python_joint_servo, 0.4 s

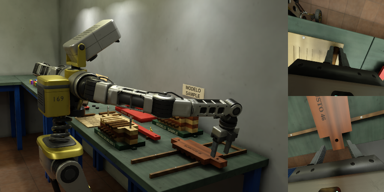R joints 79 60 -79 47 -84 90 -104, 490 -513 937, 0 20 -98, 100 0 0, 68. L joints 81 105 -102 113 -94 81 -172, 223 494 885, -19 0 -98, 0 100 0, 17. Torso joints 433. Base. Camera -403 -1316 1400, 52 83 -19, 85 -53 3
right.servo_j([1.378, 1.044, -1.382, 0.818, -1.458, 1.567, -1.811])
right.gripper.move(0.068)
left.servo_j([1.412, 1.827, -1.783, 1.964, -1.648, 1.410, -2.997])
left.gripper.move(0.017)
torso.move(0.433)
base.move(0.000, 0.000, 0.000)

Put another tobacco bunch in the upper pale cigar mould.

right.servo_j([1.378, 1.043, -1.382, 0.817, -1.458, 1.568, -1.811])
left.servo_j([1.431, 1.851, -1.695, 2.017, -1.616, 1.512, -2.972])
left.gripper.move(0.015)
